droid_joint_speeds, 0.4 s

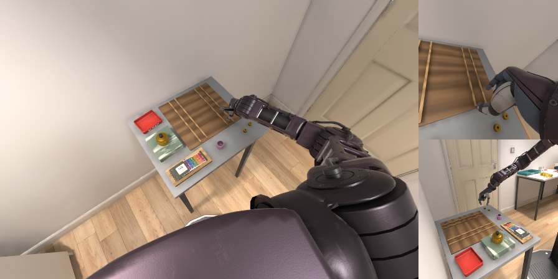R joints 25 49 -45 89 21 -51 75, 525 -284 885, 11 21 -97, 88 -48 0, 20, tips 13 17 104, 13 61 105, 5 37 63, -8 34 56, -18 32 50. Torso joints 804. Base. Head -22 61. Camera 112 -27 1507, 46 -18 -87, -37 -93 0

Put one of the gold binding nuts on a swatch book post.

[0.07, 0.20, -0.16, -0.29, 0.22, 0.27, -0.37, 0.75, 0.000, 0.000, 0.000, 0.000, 0.000, 0.000, 0.000, 0.000, 0.000, 0.000, 0.000, 0.000, 0.000, 0.000, 0.000, 0.001, 0.000, 0.000, 0.000, 0.00, 0.00]
